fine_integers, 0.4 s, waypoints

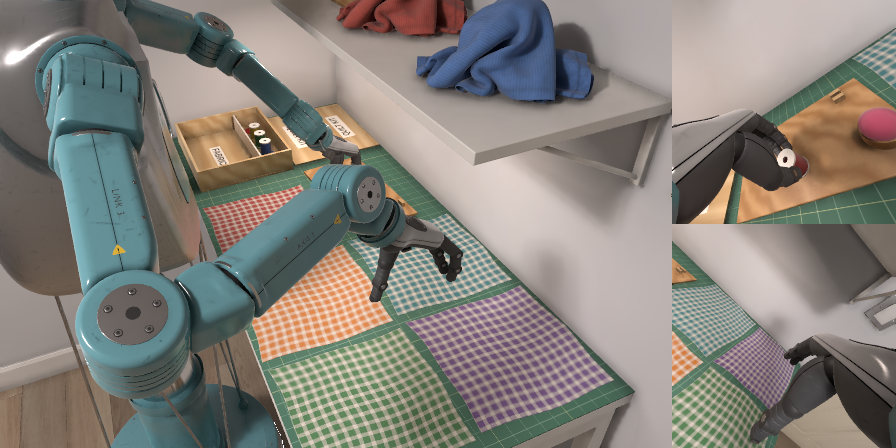R 383 -403 1030, 0 0 -100, 100 0 0, 96, tips 15 -12 123, 21 106 124, 4 106 125. L 531 157 847, 0 0 -100, -96 -30 0, 24, tips 16 -27 124, 21 -66 125, 4 -66 125. Base. Camera 53 -920 1587, 31 74 -59, 91 -41 -4
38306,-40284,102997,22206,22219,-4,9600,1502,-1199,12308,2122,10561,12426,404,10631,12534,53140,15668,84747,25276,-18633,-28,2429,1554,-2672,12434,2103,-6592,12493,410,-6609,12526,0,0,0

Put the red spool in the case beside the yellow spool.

38305,-40286,102998,22206,22219,-5,9600,1500,-1198,12309,2123,10560,12426,403,10630,12534,53206,15602,87347,25275,-18635,-24,974,1553,-3304,12291,2082,-6225,12408,428,-6397,12460,2,4,0
